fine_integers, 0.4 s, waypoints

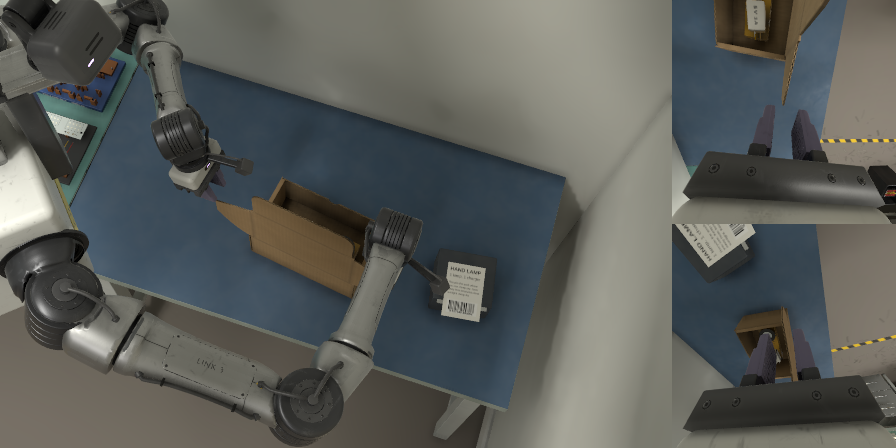R 554 -305 251, 1 -2 -100, -79 -62 1, 24. L 329 -16 249, 16 -21 -96, -79 -61 0, 24. Base. Camera 185 -723 1780, 20 33 -92, 90 -43 4
55421,-30462,25077,28111,-13654,294,2435,32885,-1575,24866,26954,-13167,3622,2410,0,0,0

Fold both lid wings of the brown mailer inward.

55020,-30062,19623,28254,-13580,318,2435,33946,-3135,19502,27060,-13066,3497,2410,-5,-6,1
